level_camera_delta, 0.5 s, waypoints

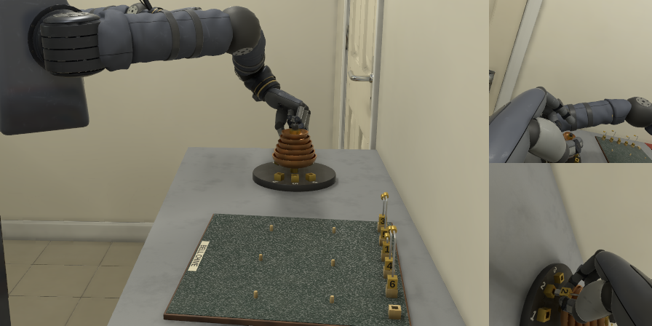R 115 430 1590, -1 81 -59, 100 -2 -5, 2, tips 15 34 124, 16 58 126, 6 45 63, -10 42 56, -22 41 51. L -112 181 1672, 31 36 -88, -93 33 -19, 11, tips 15 -28 124, 15 -65 126, 6 -43 74, -10 -40 67, -21 -39 59. Base. Camera 491, 0 29 96, 100 0 0

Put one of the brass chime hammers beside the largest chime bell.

R500507502500500499498t502514496i502486494m500500500r499500500l500500500 L500500500500500500501t500500500i500500500m500500500r500500500l500500500 B500500500
